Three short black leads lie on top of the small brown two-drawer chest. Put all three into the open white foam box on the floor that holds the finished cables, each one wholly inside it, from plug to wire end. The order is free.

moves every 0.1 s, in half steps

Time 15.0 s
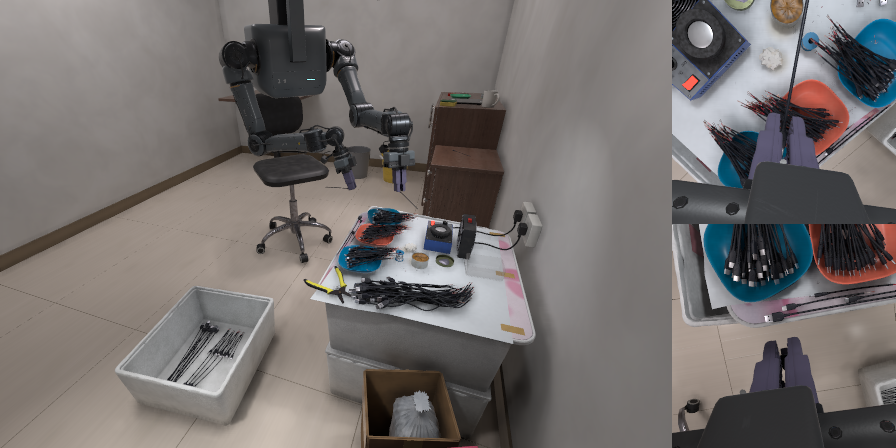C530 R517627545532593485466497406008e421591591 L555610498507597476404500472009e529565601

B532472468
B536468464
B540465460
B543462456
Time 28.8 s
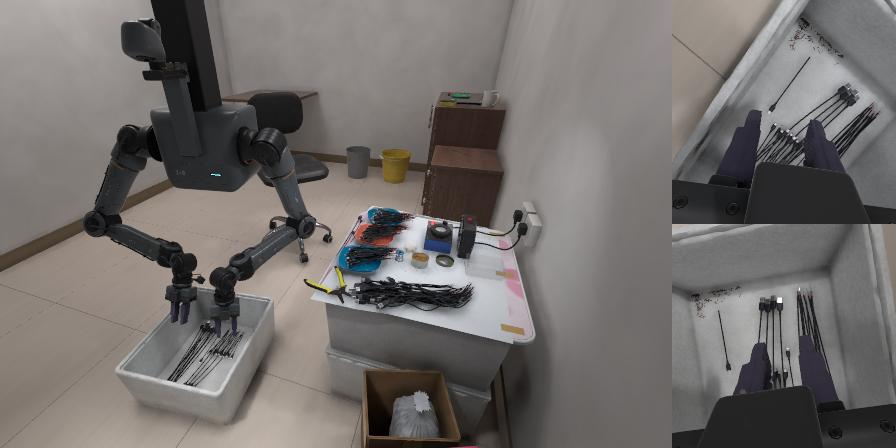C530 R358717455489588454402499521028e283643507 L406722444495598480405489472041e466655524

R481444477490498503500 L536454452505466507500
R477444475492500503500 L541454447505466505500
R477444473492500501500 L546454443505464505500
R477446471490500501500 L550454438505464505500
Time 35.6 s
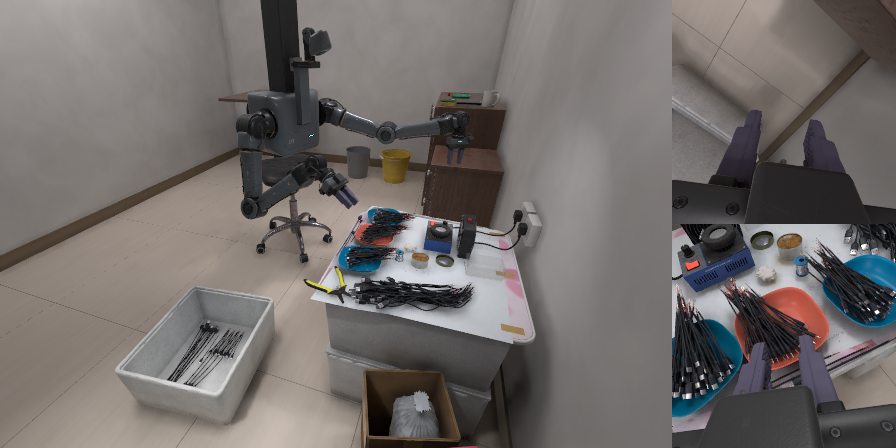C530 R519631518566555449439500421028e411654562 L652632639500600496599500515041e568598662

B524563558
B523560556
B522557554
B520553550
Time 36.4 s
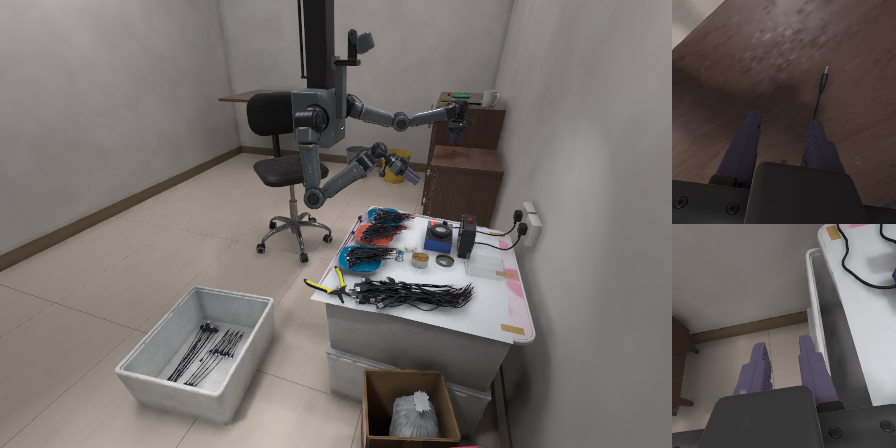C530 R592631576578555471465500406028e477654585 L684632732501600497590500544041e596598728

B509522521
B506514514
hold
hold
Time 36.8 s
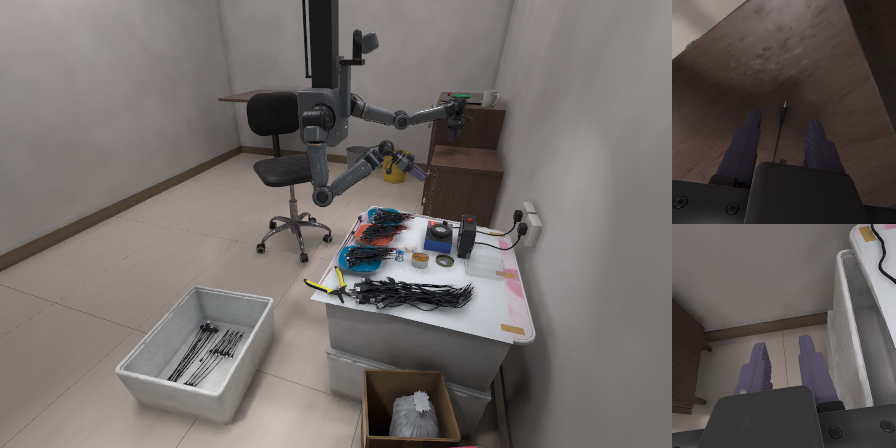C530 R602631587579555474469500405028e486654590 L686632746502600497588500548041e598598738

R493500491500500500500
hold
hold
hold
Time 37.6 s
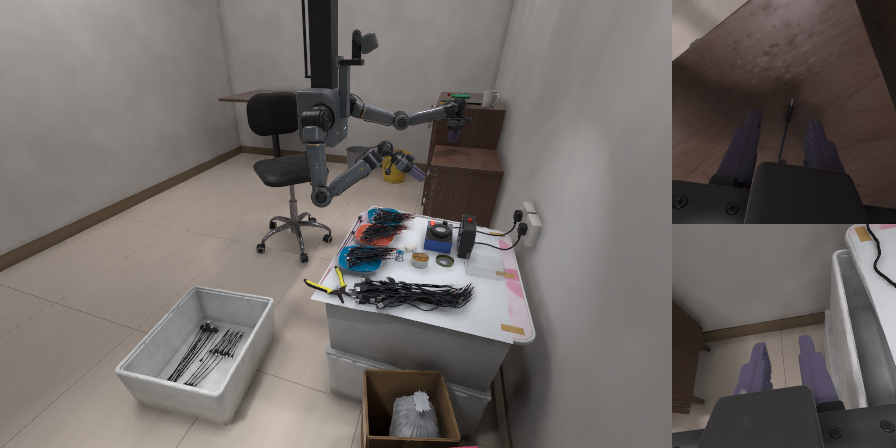C530 R601631585579555474469500405028e485655590 L685633745501600497588500548041e598598738

L516550488
L516554488500502500500
L511548489
L505536495
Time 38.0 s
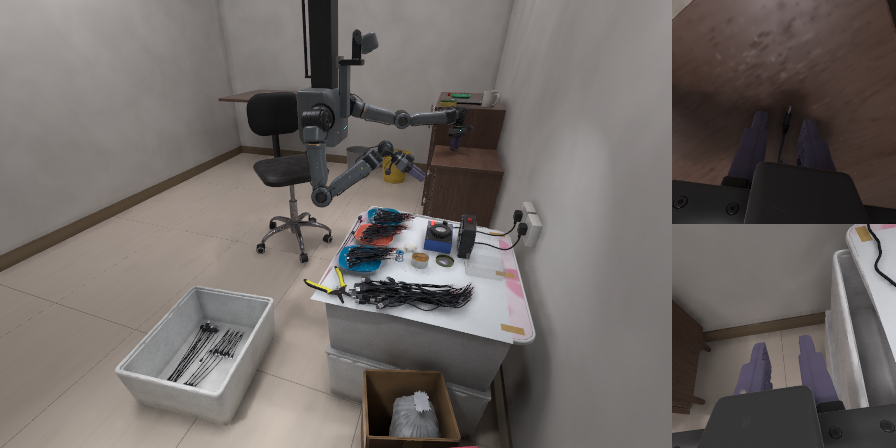C530 R601631585579555474469500405028e485655590 L688645742501600497588501547030e599596735

L500524498
L502512500
hold
hold
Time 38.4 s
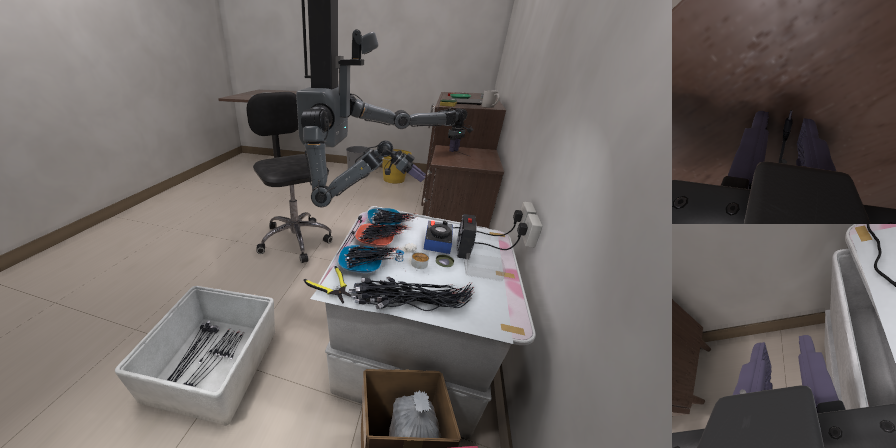C530 R601631585579555474469500405028e485655590 L688646742501600497588500547030e599596735

L500504500500500498470
hold
hold
L500504500
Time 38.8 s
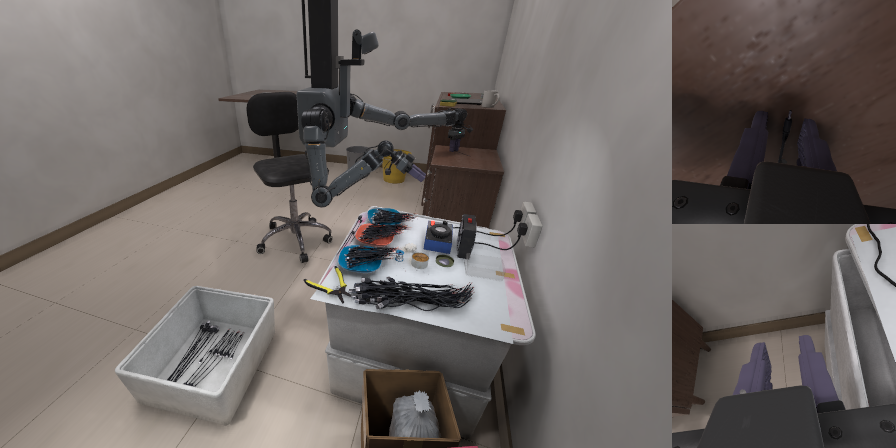C530 R601631585579555474469500405028e485655591 L688646742502600497588500547027e599597735

hold
hold
hold
hold
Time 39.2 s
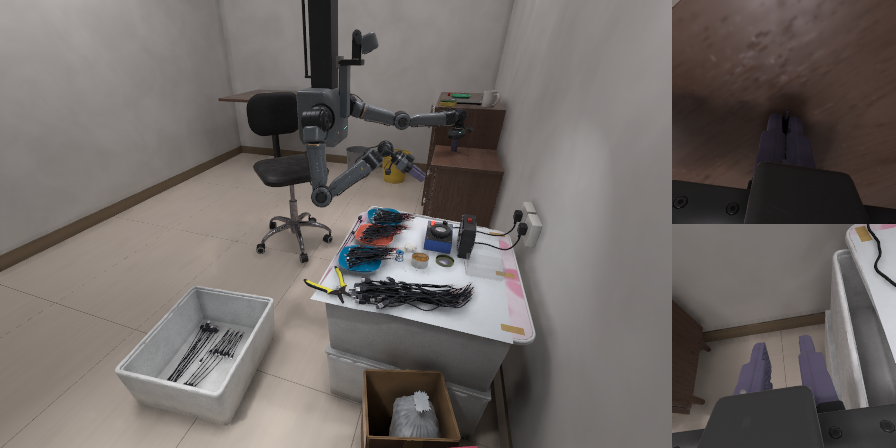C530 R601631585579555474469500405028e485655591 L688646742502600497588500547005e599597735

L500498500
L500478500
L500452500
L502438500
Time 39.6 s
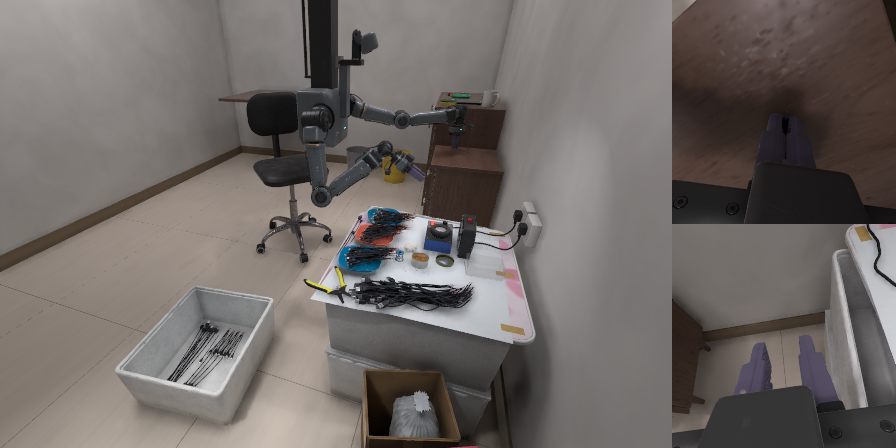C530 R601631585579555474469500405028e485655591 L688640742502600497588499547005e599596735

L502440502
L500462502500500502500
L498488500
hold
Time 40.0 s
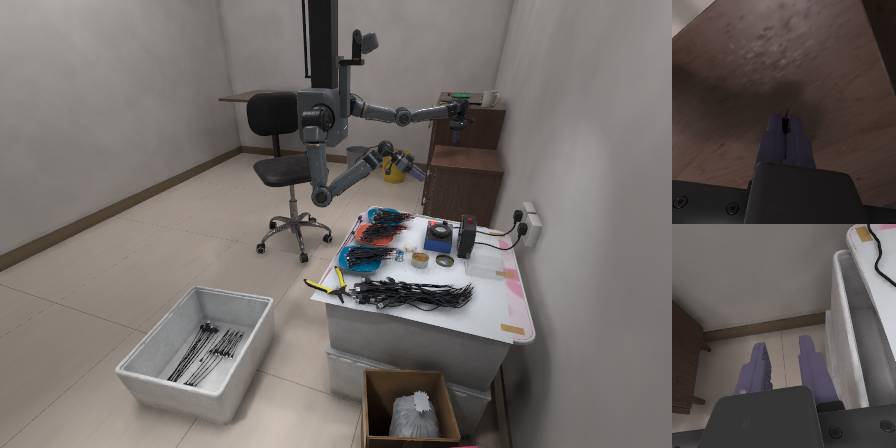C530 R601631586579555474469500405028e485655591 L689633742501600497588500547005e600592736

hold
hold
B499498501
B497494502
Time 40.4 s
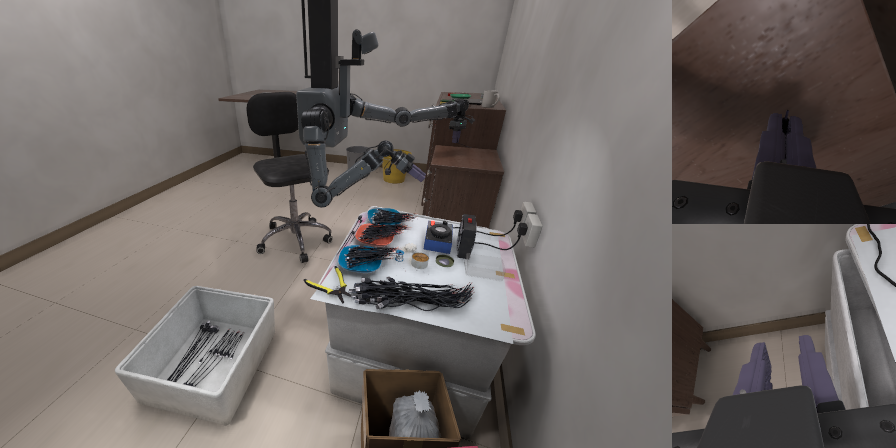C530 R601631585579555475469500405028e485655590 L688633742501600497588500547005e600592735

B495489502
B493485503
B491481505
B490477506
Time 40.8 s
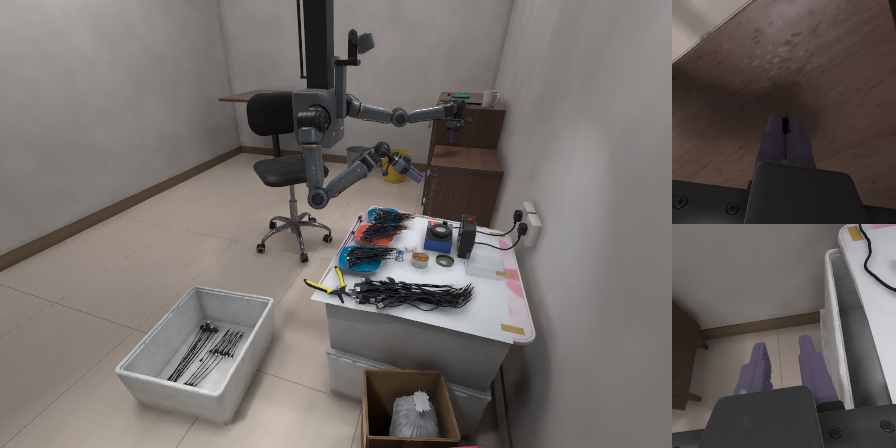C530 R596631581579555475470500404028e481655585 L682633739501600497588500548005e594592732

B488473507
B486469508
B484465509
B482462509
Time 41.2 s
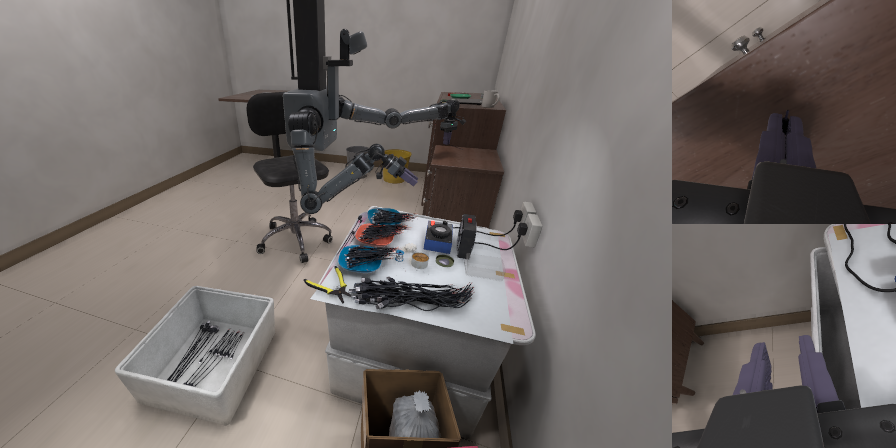C530 R588631572580555477473500404028e474655574 L670633732502600497586500550005e583592723

B481459510
B480455511
B479452512
B477449513
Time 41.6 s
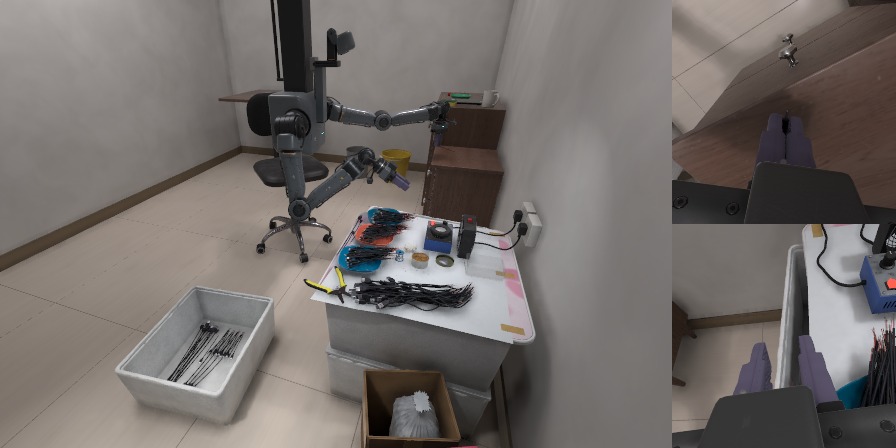C530 R577631559581555480476500403028e463655557 L652633722502600497585500553005e567592710

B476446514
B475444514
B474442514
B473440515
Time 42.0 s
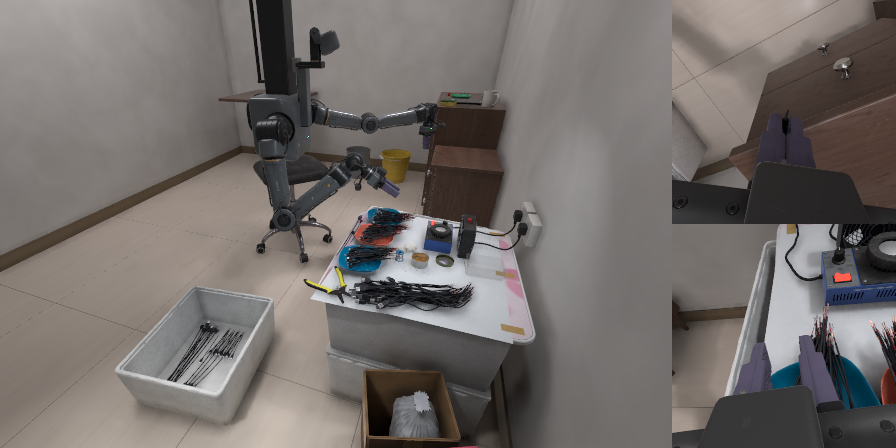C530 R563631542582555484480500402028e450655536 L631633708502600497582500557005e547592693

B472437516
B471436516
B471435516
B471434516
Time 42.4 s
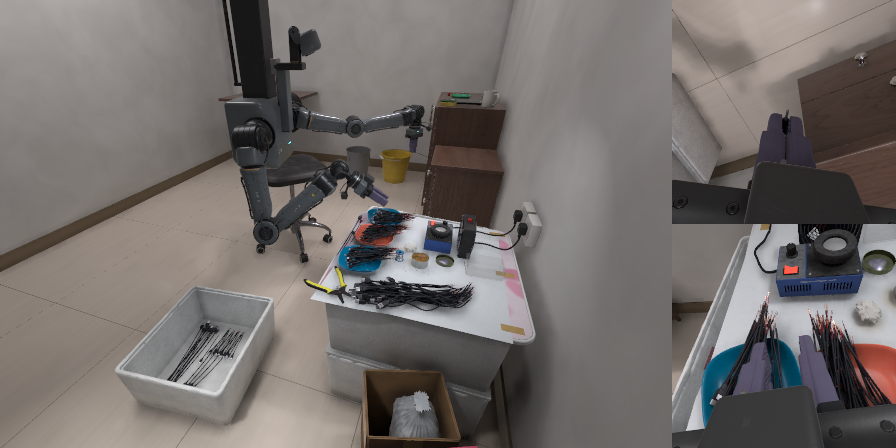C530 R549631522582556488485500401028e436655511 L608633692502600497579500561005e525592673

B470434517
B470434517
B470433517
B470433517
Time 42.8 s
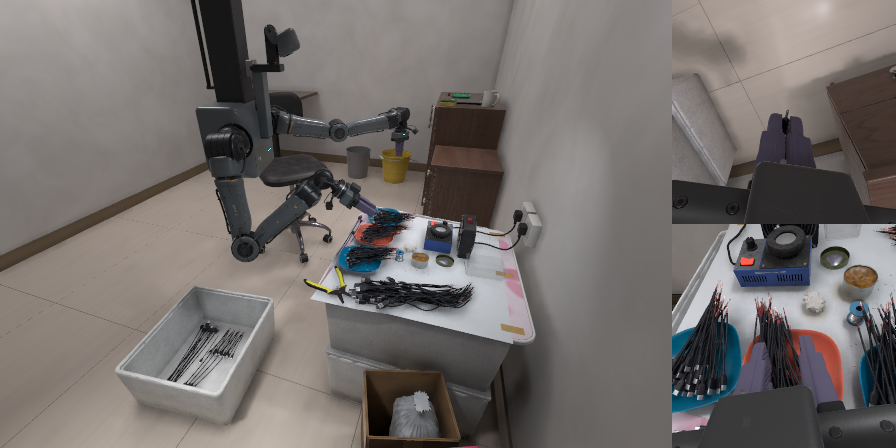C530 R535631502583555492491500400028e423655484 L586633674502600497576500565005e504592651

B471434516
B471435516
B471435516
B472436516
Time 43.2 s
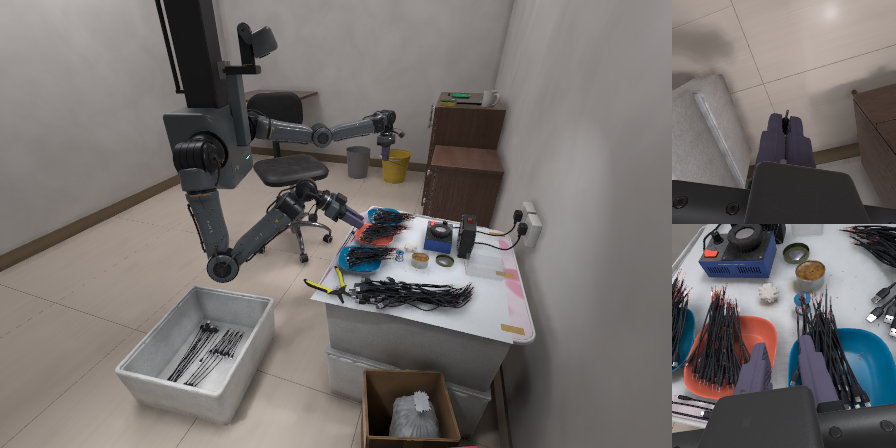C530 R522631480583555497496500400028e411655457 L565633655502600497573500569005e484592628

B472438516
B473440515
B474443514
B475445514
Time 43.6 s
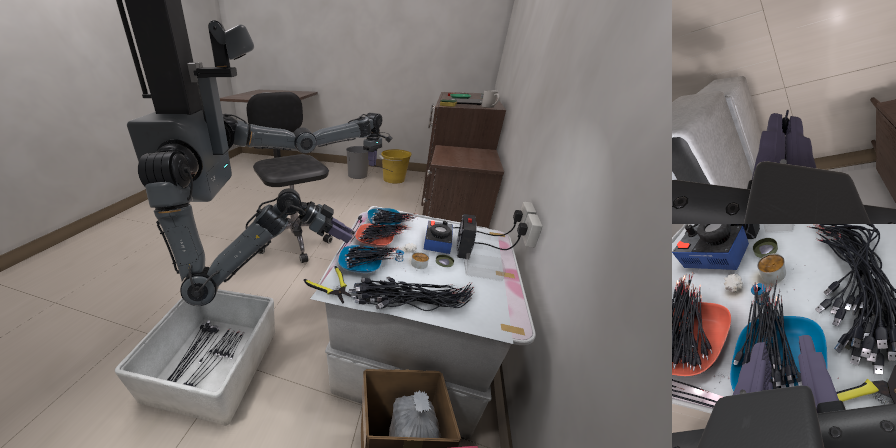C530 R512631460583556500500500400028e402655432 L546633637502600497569500572005e466592605

B476447513
B478450513
B479453512
B480456511
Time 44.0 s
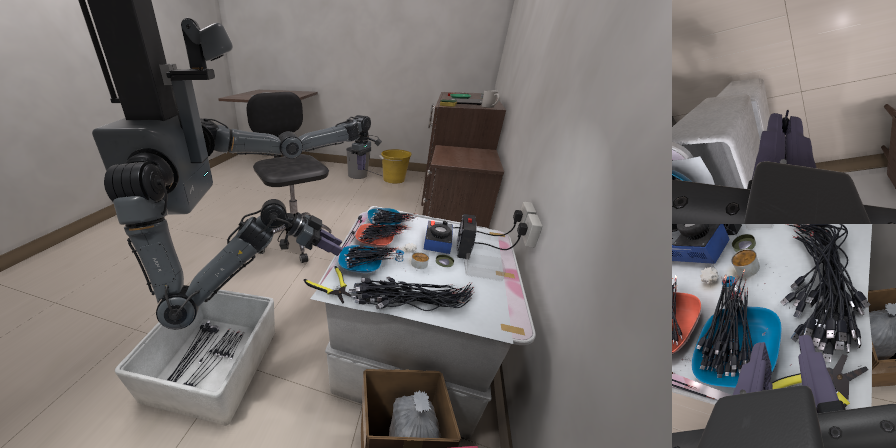C530 R504631443583555504504500400028e395655410 L531633621502600498566500575005e452592586

B481459510
B483462509
B485466508
B486470508
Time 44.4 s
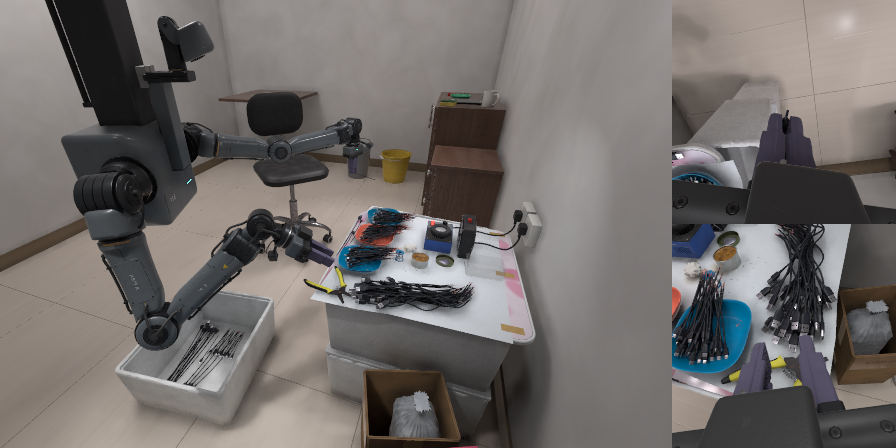C530 R499631431583555506507500400028e390655394 L521633609502600498564500577005e443592571

B488475507
B490478506
B492482504
B494487503
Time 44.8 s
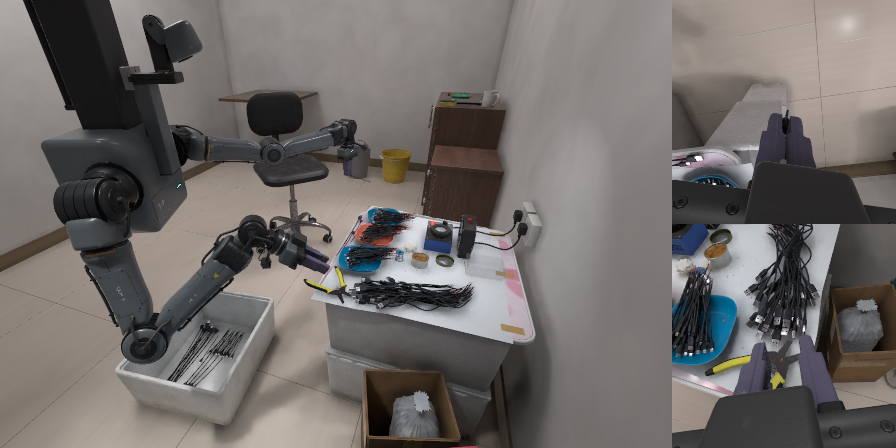C530 R496631424583555507509500400028e388655384 L515633602502600498563500578005e437592562

B496491502
B498495501
hold
hold
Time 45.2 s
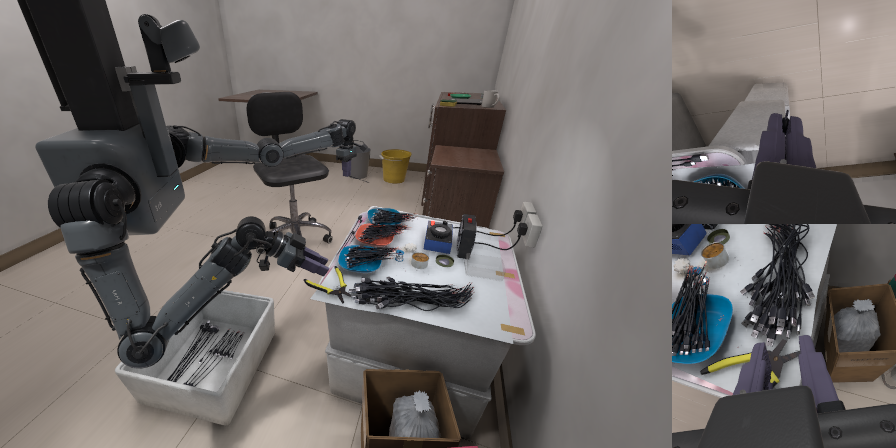C530 R495631422583555508509500400028e387655382 L514633601502600498563500578005e436592560

hold
hold
hold
L488506484501504492500
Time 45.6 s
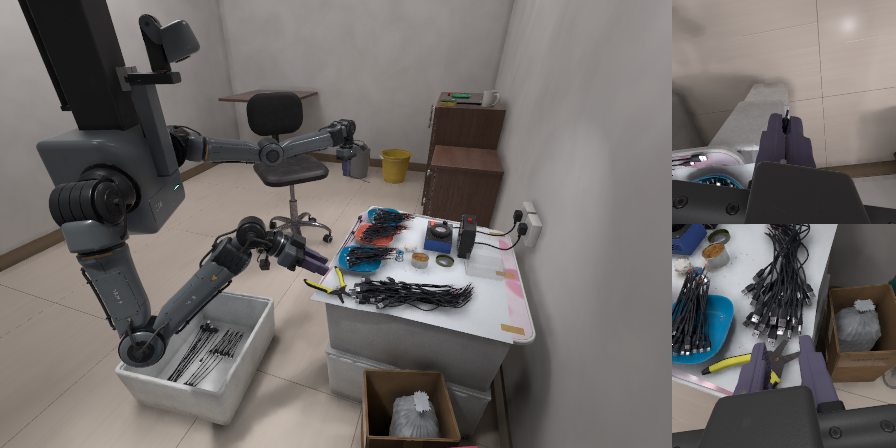C530 R496631422583555508509500400028e387655382 L514633601503600498563499578005e436592560

L477512471502506482500
L467520461503508478500
L457522454503510476500
L452526446503512476500
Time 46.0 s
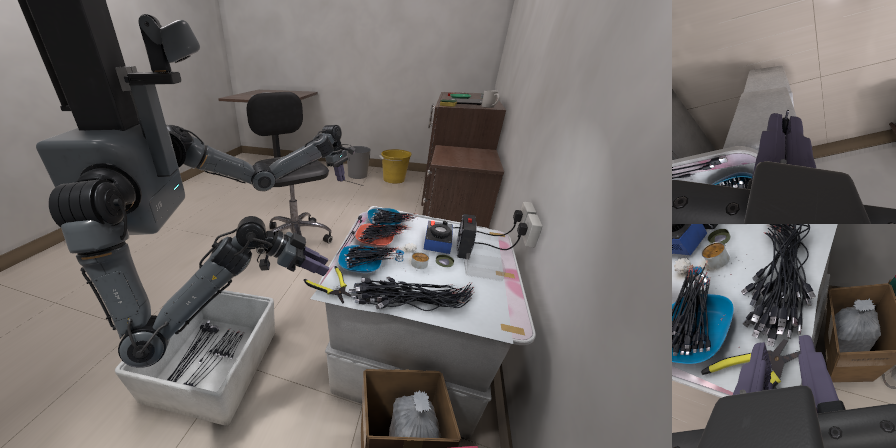C530 R495631423583556508509500400028e387655382 L506637592521598500567485573005e425618558

L448528437505514474500e426602477
L442532430505516474500
L435534425507516479500
L431536423506514481500
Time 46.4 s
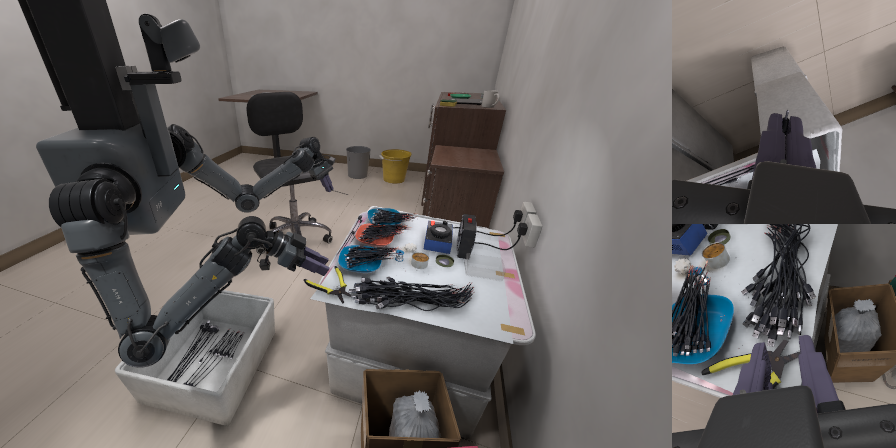C530 R496631423583556508509500400028e387654382 L493643577539592501570469564005e408639552

L433538423506514485500
L433538425507514489500
L435538425507514491500
L435540427507514493500
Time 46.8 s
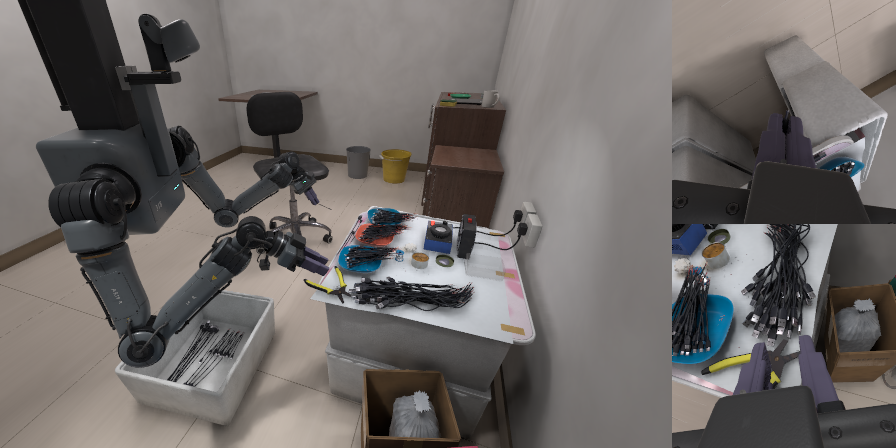C530 R496631423583556508509500400028e387654382 L478652560548588502573459554005e387652543

L433542425506514497500
L433544425508514499500
L433544427508514501500
L434544429506514503500
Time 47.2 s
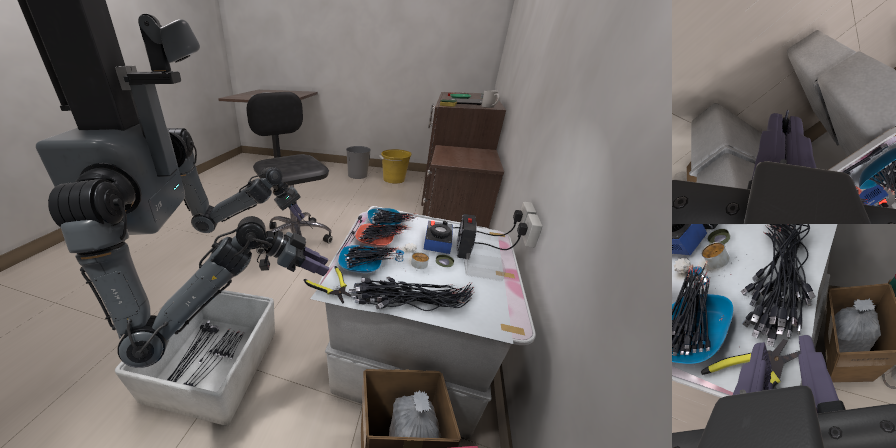C530 R495631422583556508509500400028e387654382 L465660546549587502578456545005e365657540

L434546429505514505500
L435548427505514507500
L435550427505516509500
L434550429505516511500
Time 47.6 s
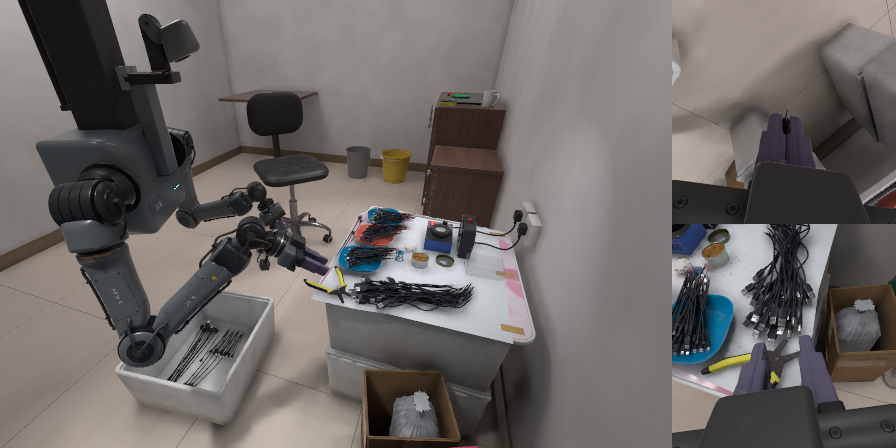C530 R495631422583556508509500400028e387654382 L448672528544590501585458532005e348655546

L434552429505516511500
L438552430504516513500
L438556430504516515500
L438558432504516515500
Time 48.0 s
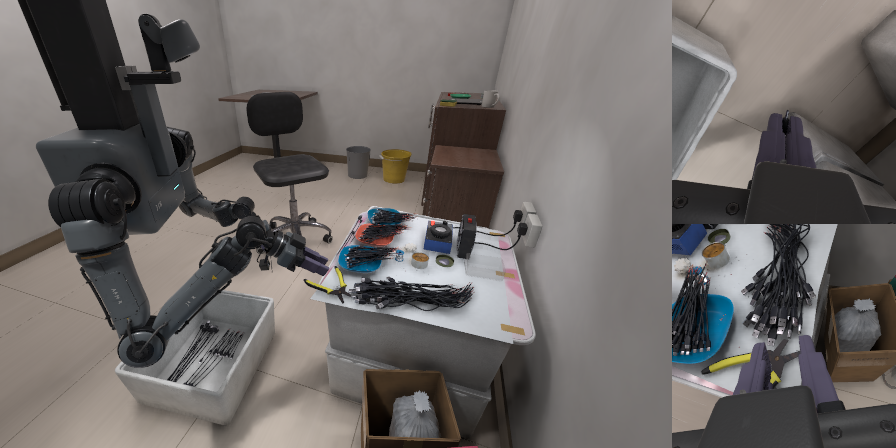C530 R495631423583555508509500400028e387654382 L433685513535594500592466520005e344649561

L438560432504516517500
L438564434502518518500
L442566432502520518500
L440570432502520518500
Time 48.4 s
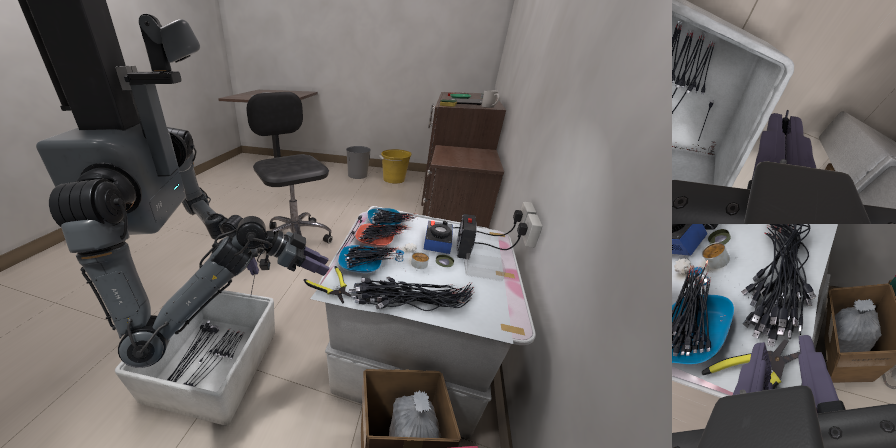C530 R495631423583555507509500400028e387654382 L419699498522598499597478506005e346648563

L445572439502520518500
L447576443499520520500
L450582447500522518500
L454588452500524516500
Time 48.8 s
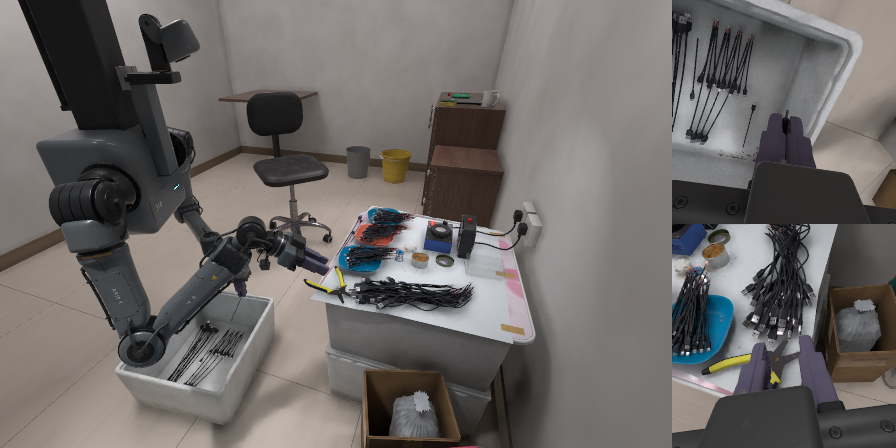C530 R495631422583555508509500400028e387654382 L408717486507600497599492489005e341653551

L463592461500524514500
L473596472501524510500
L482602484499522508500
L493604493498516504500
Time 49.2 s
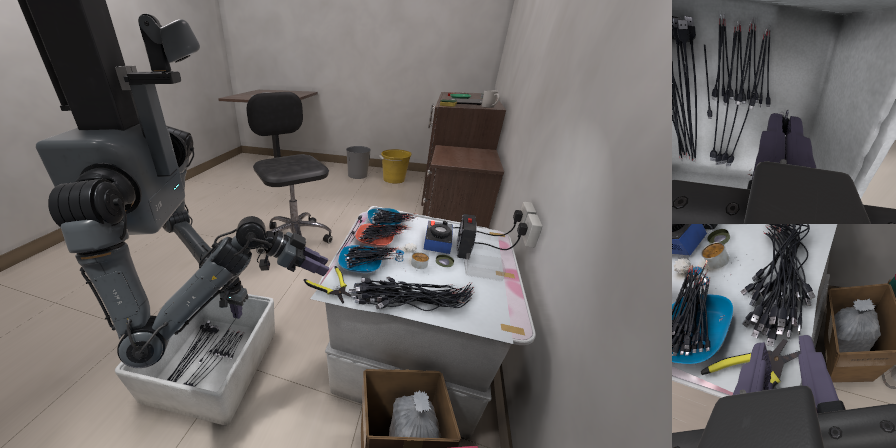C530 R495631422583555507509500400028e387654382 L402737481499600497597500474005e335654535

L498604498
L500606500500502498500
L500602500
L502594502
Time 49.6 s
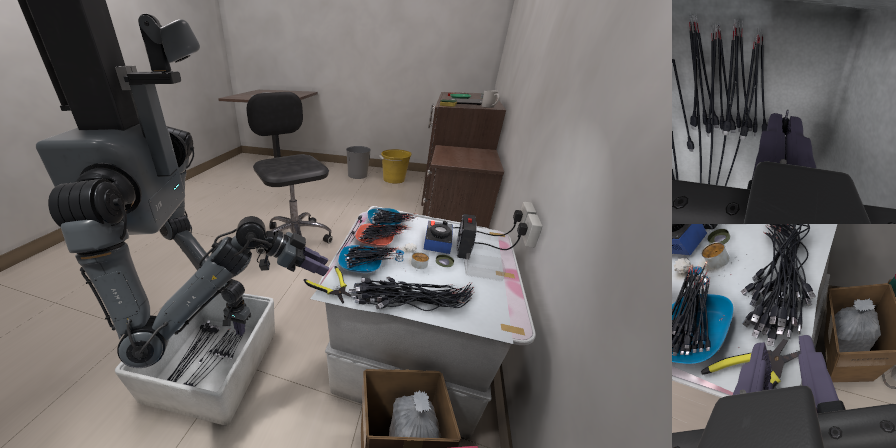C530 R495631422583555507509500400028e387654382 L402763480499600497595500470005e340656524

L502582500e543510475
L502566500
L500550502
L500536502500500500523
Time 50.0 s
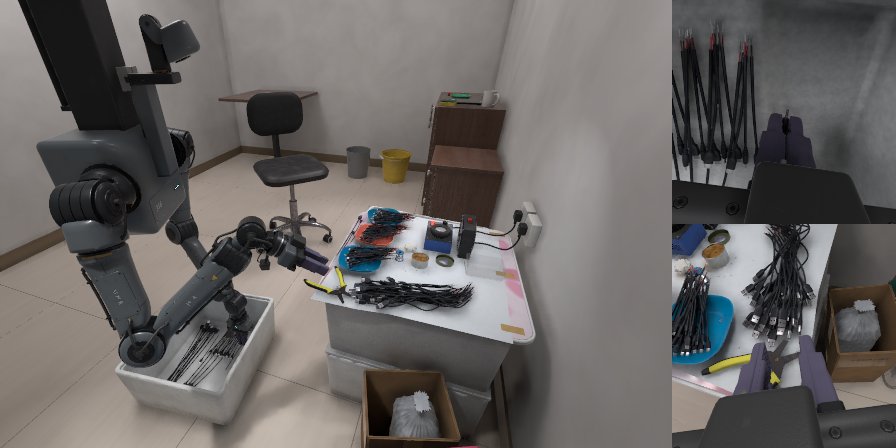C530 R496631423583555508509500400028e387655382 L402777480499600497595500470005e349658518

L500522502
hold
hold
hold
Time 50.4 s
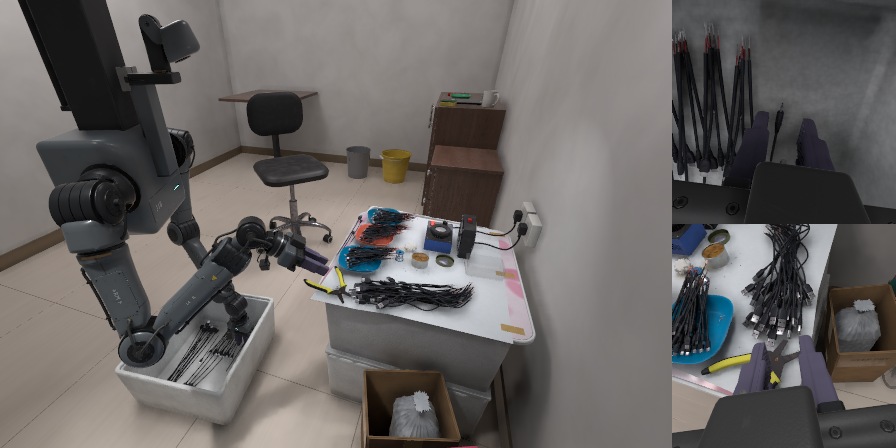C530 R495631422583555508509500400028e387655382 L402779480499600497595500470028e351658517

hold
hold
hold
hold
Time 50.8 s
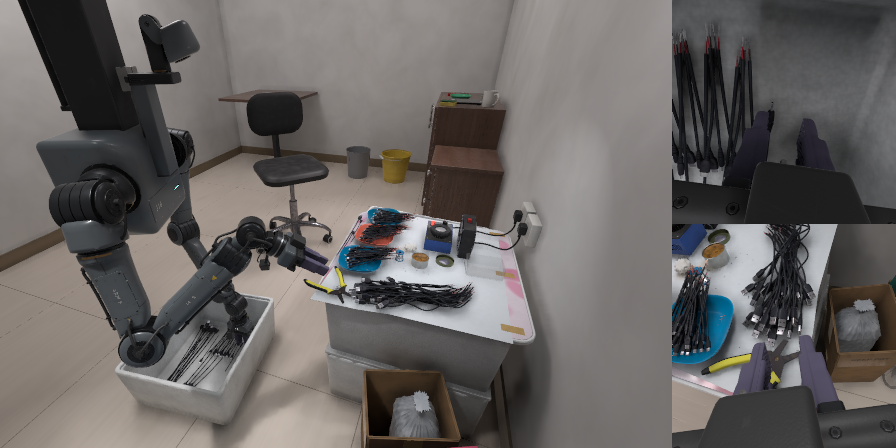C530 R495631422583555508509500400028e387655382 L402779480499600497595500470028e351658517

L500472500
L500440500500500500507
L498420502
L498410502500500502514e453492538
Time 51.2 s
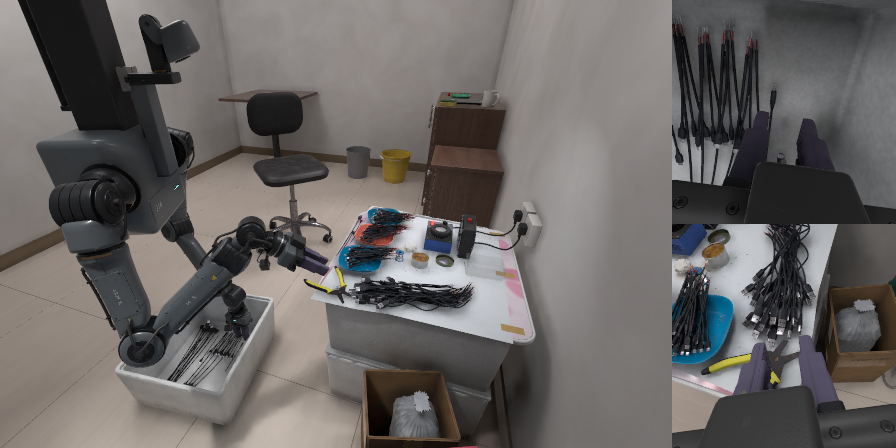C530 R495631422583555508509500400028e387655382 L402765480499600497596500470028e343657521

L498404502
L502404500500500500521
L502404500
L500404500500500500507
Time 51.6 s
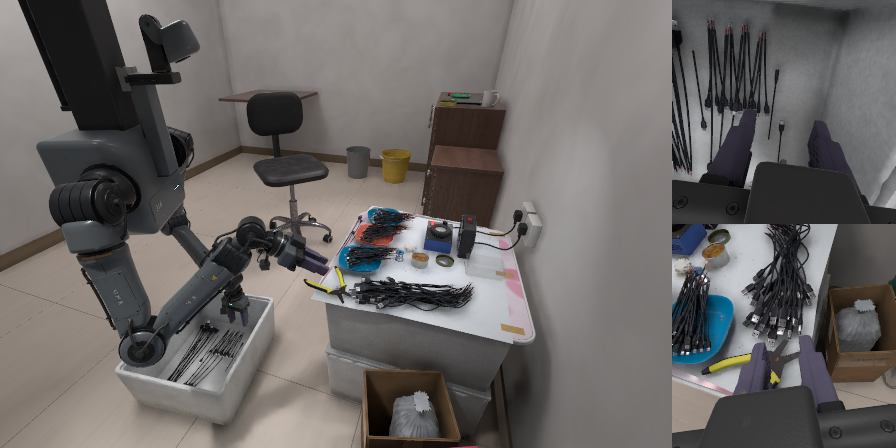C530 R496631423583555508509500400028e387655382 L402746481500600496596499470049e335655530

L498406500
L498410500
L502418500
L502428500
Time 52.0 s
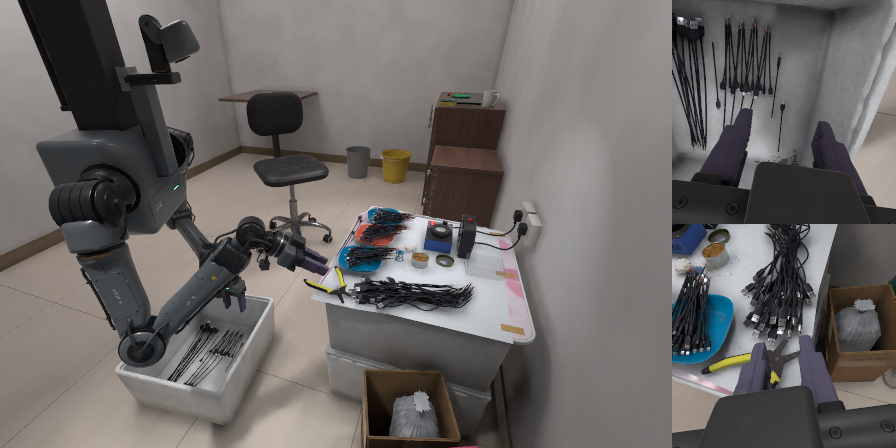C530 R495631423583555508509500400028e387655382 L402724480500600496596499470057e336654540

L502442500
L500458500
L498478500
hold
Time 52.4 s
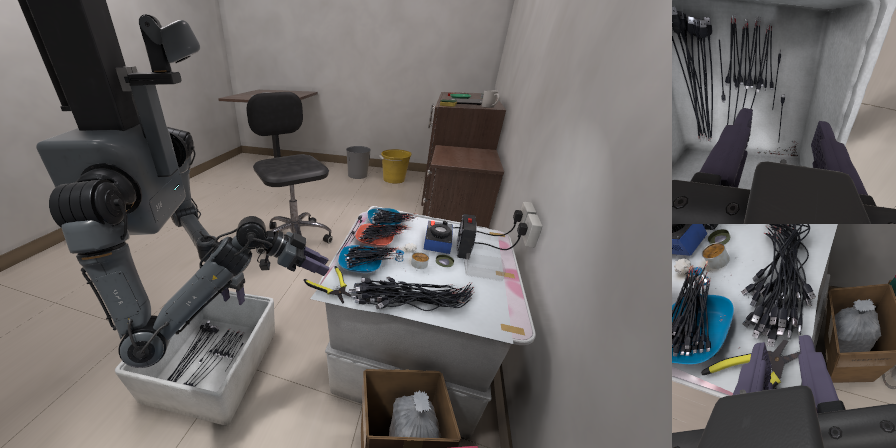C530 R496631423583555508509500400028e387655382 L402716481500600496596499470057e340654546

hold
L500500500
hold
hold
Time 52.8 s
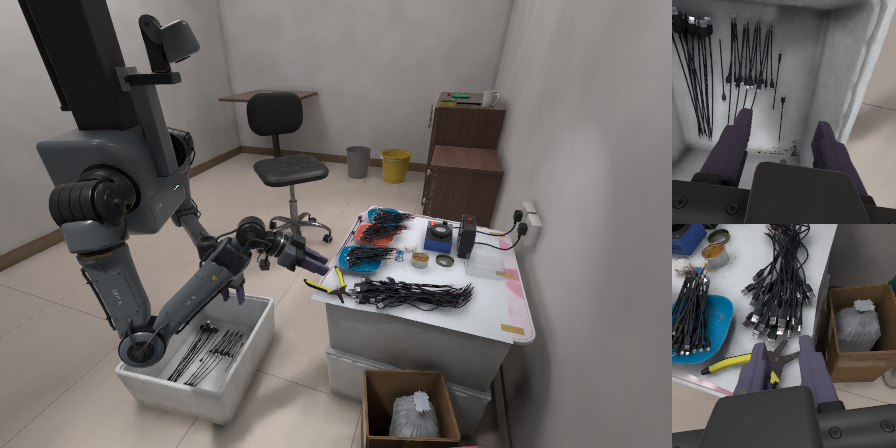C530 R496631422583555508509500400028e387655382 L402716480499600496596500470057e340654546

hold
hold
hold
hold
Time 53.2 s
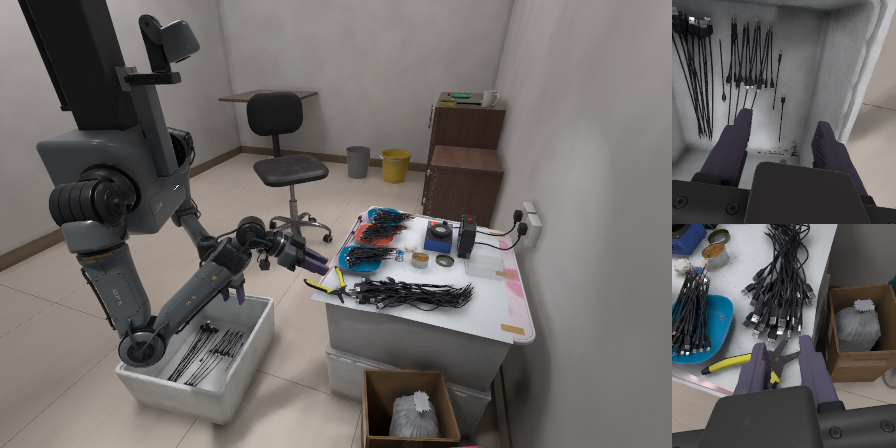C530 R495631422583555508509500400028e387655382 L402716481499600496596500470057e340654546

done
